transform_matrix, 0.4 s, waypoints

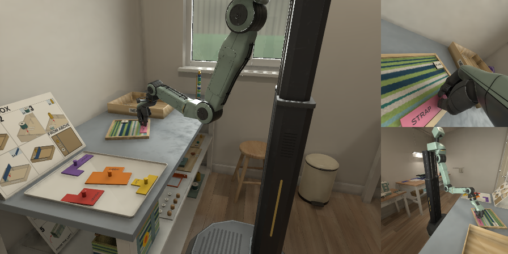R 632 -231 33, 0 1 -100, 80 -60 -1, 3, tips 20 44 149, 31 66 150, 9 66 150, -14 51 68. Base. Camera -6 951 551, 26 -89 -38, -96 -29 2
matrix: 0.602 0.799 -0.002 0.632 0.799 -0.602 0.008 -0.231 0.005 -0.006 -1.000 0.033; gripper: 0.003; thumb: 0.020 0.044 0.149; index: 0.031 0.066 0.150; middle: 0.009 0.066 0.150; ring: -0.014 0.051 0.068
base: 0.000 0.000 0.000

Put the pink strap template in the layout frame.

matrix: 0.602 0.798 -0.003 0.631 0.798 -0.602 0.007 -0.232 0.004 -0.006 -1.000 0.032; gripper: 0.008; thumb: 0.020 0.041 0.149; index: 0.031 0.069 0.151; middle: 0.009 0.069 0.150
base: 0.000 0.000 0.001
